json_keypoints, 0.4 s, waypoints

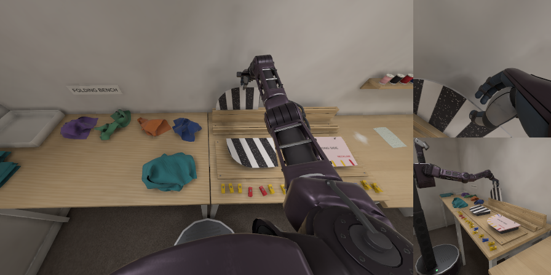R 719 -342 255, 12 -2 -99, 97 -19 12, 19, tips 13 22 104, 20 55 105, 5 54 105, -9 34 55, -18 33 50. Base. Head -12 53. Camera 124 -18 672, 58 -12 -80, -21 -98 0
{"arm": {"points": [705.0, -339.5, 373.9, 699.9, -338.2, 252.4, 738.3, -345.8, 257.1], "thumb": [12.9, 22.5, 104.0], "index": [19.6, 55.4, 105.1], "middle": [5.2, 53.5, 105.4], "ring": [-8.8, 34.2, 55.0], "little": [-18.1, 32.6, 49.7]}, "base": [0.0, 0.0, 0.000], "head": [-0.208, 0.930]}

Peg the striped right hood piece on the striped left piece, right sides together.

{"arm": {"points": [705.2, -339.5, 355.4, 705.5, -339.2, 234.6, 733.1, -344.8, 238.0], "thumb": [12.9, 26.9, 104.1], "index": [19.6, 48.9, 105.1], "middle": [5.2, 45.4, 105.4], "ring": [-8.8, 34.0, 54.7], "little": [-17.3, 32.3, 49.8]}, "base": [0.0, -0.2, 0.000], "head": [-0.206, 0.930]}
